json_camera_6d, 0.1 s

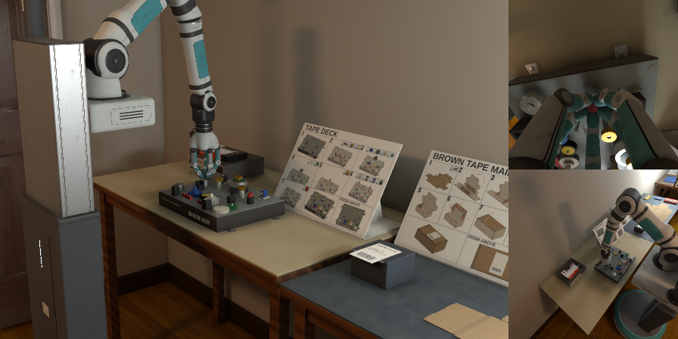R -171 14 2199, 0 97 26, 90 12 -43, 11, tips 0 -14 146, 12 -4 146, 7 11 146, -8 11 146, -13 -5 146. Base. Camera 1484, 0 -96 -26
{"arm": {"position": [-0.171, 0.014, 2.199], "rotation": [0.442, -0.235, 0.866, 0.897, 0.116, -0.426], "gripper": 0.011, "thumb": [0.000, -0.014, 0.146], "index": [0.012, -0.004, 0.146], "middle": [0.007, 0.011, 0.146], "ring": [-0.008, 0.011, 0.146], "little": [-0.013, -0.005, 0.146]}, "base": [0.000, 0.000, 0.000]}

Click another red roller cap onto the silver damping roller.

{"arm": {"position": [-0.172, 0.014, 2.201], "rotation": [0.442, -0.236, 0.866, 0.897, 0.117, -0.426], "gripper": 0.000, "thumb": [0.000, -0.007, 0.142], "index": [0.002, -0.001, 0.139], "middle": [0.002, 0.003, 0.141], "ring": [-0.002, 0.003, 0.141], "little": [-0.005, -0.002, 0.141]}, "base": [0.000, 0.000, 0.000]}
